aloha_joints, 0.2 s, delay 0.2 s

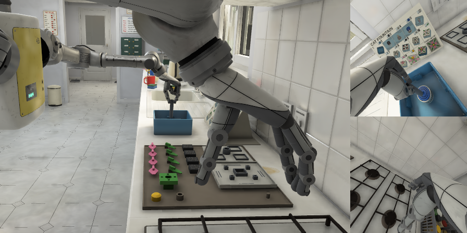R joints 66 108 -70 101 -88 48 -155, 547 -525 303, 0 0 -100, 98 -18 0, 104, tips 9 -10 133, 25 112 135, 6 113 135, -11 113 131. L joints 11 80 -12 92 73 -52 13, 592 651 155, 0 -1 -100, -100 -5 0, 3, tips 16 -36 134, 17 -63 136, 7 -48 68, -11 -46 61. Torso joints 850. Base. Camera 397 -886 479, 13 96 -25, 99 -13 3
[0.194, 1.392, -0.212, 1.609, 1.268, -0.916, 0.232, 0.03, 0.016, -0.036, 0.134, 0.017, -0.063, 0.136, 0.007, -0.048, 0.068, -0.011, -0.046, 0.061, 1.148, 1.890, -1.219, 1.762, -1.539, 0.843, -2.706, 1.00, 0.009, -0.010, 0.133, 0.025, 0.112, 0.135, 0.006, 0.113, 0.135, -0.011, 0.113, 0.131, 0.850, 0.000, 0.000, 0.000]

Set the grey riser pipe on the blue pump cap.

[0.178, 1.372, -0.211, 1.608, 1.238, -0.879, 0.235, 0.00, 0.019, -0.043, 0.132, 0.018, -0.056, 0.134, 0.007, -0.049, 0.069, -0.011, -0.046, 0.061, 1.148, 1.889, -1.219, 1.762, -1.539, 0.844, -2.705, 1.00, 0.009, -0.010, 0.133, 0.025, 0.112, 0.135, 0.007, 0.113, 0.135, -0.011, 0.113, 0.131, 0.850, 0.000, 0.000, 0.000]
